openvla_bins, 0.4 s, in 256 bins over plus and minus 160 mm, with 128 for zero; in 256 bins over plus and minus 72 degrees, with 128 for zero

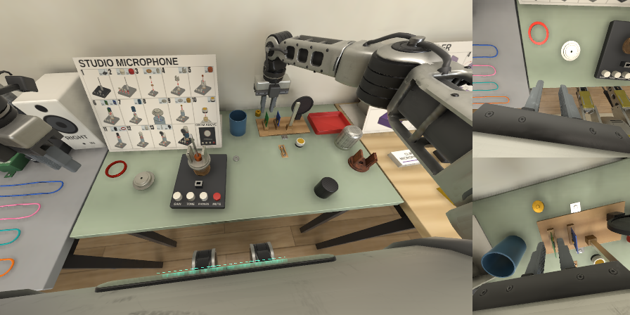R 118 -188 607, 0 58 82, 100 -8 6, 24. L -368 15 337, 0 57 82, 99 13 -9, 30. Base. Head -6 55. Camera 476, 0 -57 -82

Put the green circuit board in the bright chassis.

128 136 139 128 128 128 55 128 128 128 128 128 128 70 128 128 128 128 128
